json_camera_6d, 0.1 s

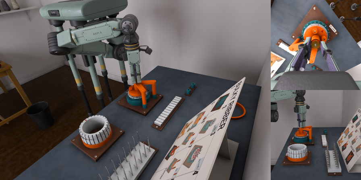R 3 -60 767, 11 82 56, -10 -55 83, 27. Base. Camera 516, -11 -82 -55
{"arm": {"position": [0.003, -0.060, 0.767], "rotation": [-0.989, 0.147, -0.020, -0.099, -0.550, 0.829], "gripper": 0.027}, "base": [0.000, 0.000, 0.000]}

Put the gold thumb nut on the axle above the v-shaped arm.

{"arm": {"position": [0.003, -0.060, 0.767], "rotation": [-0.989, 0.148, -0.020, -0.099, -0.550, 0.829], "gripper": 0.038}, "base": [0.000, 0.000, 0.000]}
